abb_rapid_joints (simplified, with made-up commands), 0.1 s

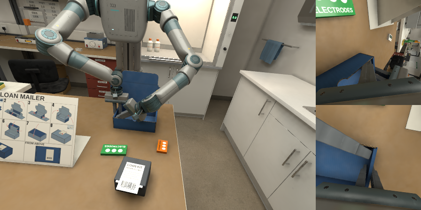R joints 68 10 -116 96 -117 65 98, 458 18 805, 0 0 -100, -2 -100 0, 15. L joints 51 31 -85 75 -62 57 10, 519 34 851, -31 -72 -62, -1 -64 76, 0. Torso joints 878. Base. Camera 1227 206 1388, -85 6 -52, 1 100 9
T_ROB_R: MoveAbsJ [68.4,9.7,-116.2,95.7,-117.0,64.6,98.2], v10, fine, tool0;
T_ROB_R: g_MoveTo 14.7;
T_ROB_L: MoveAbsJ [51.2,30.7,-84.6,75.1,-61.7,56.8,10.4], v10, fine, tool0;
T_ROB_L: g_MoveTo 0.0;
Set_torso [878.2];
Set_base [0.0,0.0,0.0];

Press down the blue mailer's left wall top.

T_ROB_R: MoveAbsJ [68.5,9.6,-116.2,95.7,-117.0,64.6,98.2], v20, fine, tool0;
T_ROB_R: g_MoveTo 14.3;
T_ROB_L: MoveAbsJ [51.6,31.1,-84.4,75.1,-61.0,57.9,10.3], v30, fine, tool0;
T_ROB_L: g_MoveTo 2.0;
Set_base [0.1,0.0,0.0];
